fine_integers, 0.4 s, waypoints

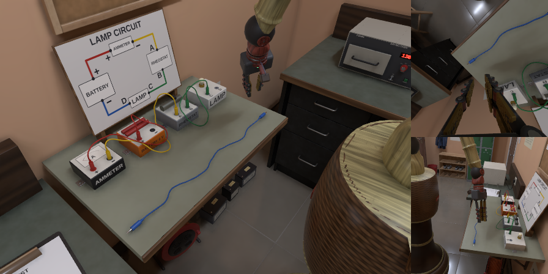R 562 -248 153, 20 -37 -90, 59 78 -19, 28. Base. Camera 112 548 710, 48 -57 -66, -76 -64 0
56159,-24814,15255,8374,26634,-4326,2825,0,0,0

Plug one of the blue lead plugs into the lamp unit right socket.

54191,-28696,12025,17956,24006,-1671,2825,-1,3,0
